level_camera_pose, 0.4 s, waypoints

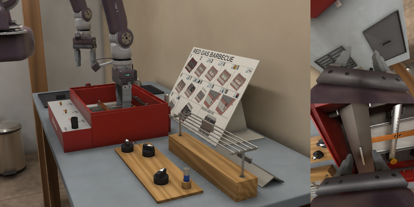R -112 326 1174, 0 100 0, -39 0 92, 58. L -323 261 1627, -1 100 -1, -96 0 29, 64. Base. Camera 439, 0 27 96, 100 2 0
R472582544500600500461500592058 L419565657499600499404500529064 B500500500

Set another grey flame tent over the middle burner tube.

R477569530500600500480500598064
